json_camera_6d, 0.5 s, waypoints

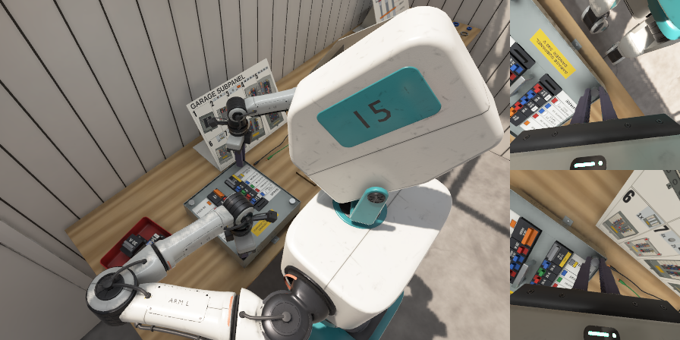R -54 -35 1103, 1 60 80, 26 -77 58, 20. L -37 248 891, 1 60 80, 29 76 -58, 20. Base. Camera 946, -1 -60 -80
{"right": {"position": [-0.054, -0.035, 1.103], "rotation": [-0.966, -0.199, 0.166, 0.259, -0.774, 0.579], "gripper": 0.020}, "left": {"position": [-0.037, 0.248, 0.891], "rotation": [0.958, -0.235, 0.163, 0.286, 0.762, -0.582], "gripper": 0.020}, "base": [0.000, 0.000, 0.000]}

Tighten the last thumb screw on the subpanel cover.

{"right": {"position": [-0.054, -0.035, 1.103], "rotation": [-0.172, -0.786, 0.594, 0.985, -0.146, 0.092], "gripper": 0.010}, "left": {"position": [-0.037, 0.248, 0.891], "rotation": [0.670, 0.587, -0.455, -0.742, 0.535, -0.403], "gripper": 0.010}, "base": [0.000, 0.000, 0.000]}
